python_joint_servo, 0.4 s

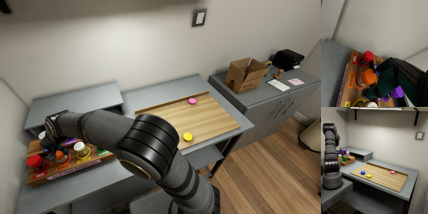R joints -53 22 -12 95 24 29 -29, 416 384 966, 1 0 -100, 57 82 0, 34, tips 12 7 104, 12 71 105, 5 36 62. Torso joints 510. Base. Camera 15 129 1485, 65 -27 -71, -38 -93 0
arm.servo_j([-0.928, 0.380, -0.206, 1.660, 0.414, 0.500, -0.504])
arm.gripper.move(0.034)
arm.move_thumb(0.012, 0.007, 0.104)
arm.move_index(0.012, 0.071, 0.105)
arm.move_middle(0.005, 0.036, 0.062)
torso.move(0.510)
base.move(0.000, 0.000, 0.000)

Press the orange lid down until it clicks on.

arm.servo_j([-0.898, 0.374, -0.173, 1.738, 0.451, 0.433, -0.559])
arm.move_thumb(0.013, 0.007, 0.104)
